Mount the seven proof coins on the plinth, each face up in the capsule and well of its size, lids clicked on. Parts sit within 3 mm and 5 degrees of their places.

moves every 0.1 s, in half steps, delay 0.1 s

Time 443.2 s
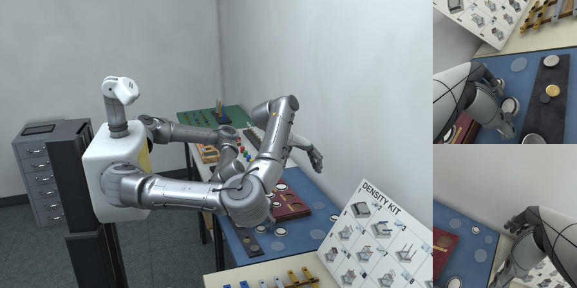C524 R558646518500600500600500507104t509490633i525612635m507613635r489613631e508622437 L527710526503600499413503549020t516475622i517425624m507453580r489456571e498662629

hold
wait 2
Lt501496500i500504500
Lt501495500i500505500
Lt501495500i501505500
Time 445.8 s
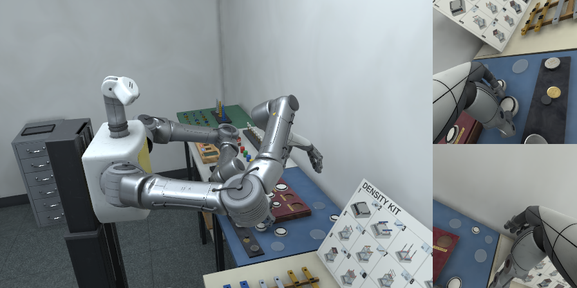C524 R558646518500600500600500507104t509490633i525612635m507613635r489613631e508622437 L527708526503600499413503549017t516472622i517427624m507452568r489454561e499660629

L503456535500498500500
L507454558
L508460581500496502500
L511470598e460462590
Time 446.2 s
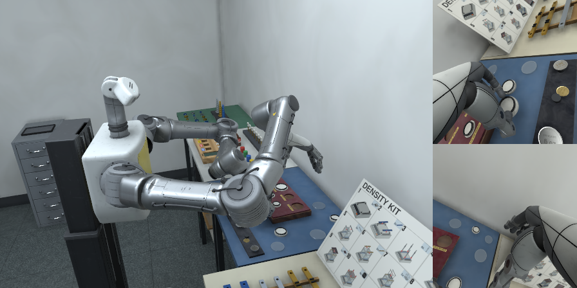C524 R558646518500600500600500507104t509490633i525612635m507613635r489613631e508622437 L528700533503600499412503548017t516472622i517427624m507452568r489454561e498654636

L511482608500496500500e446470597
L513490611500496500500e438474596
L513496611500494500500e434478589
L515500611500494502500e431476582
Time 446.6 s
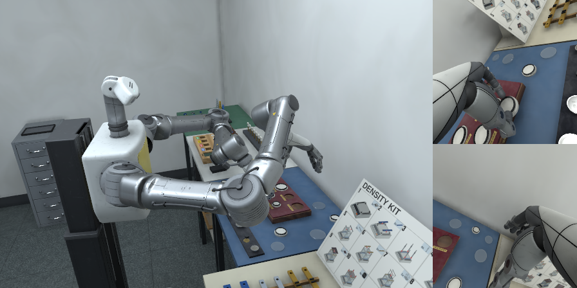C524 R558646518500600500600500507104t509490633i525612635m507613635r489613631e508622437 L531695554503600498411503546017t516472622i517427624m507452568r489454561e487648655

L513504611500494502500e428476575
L513508611e428474567
L512508602500496500500e432476558
L512508594500494500500e440478545
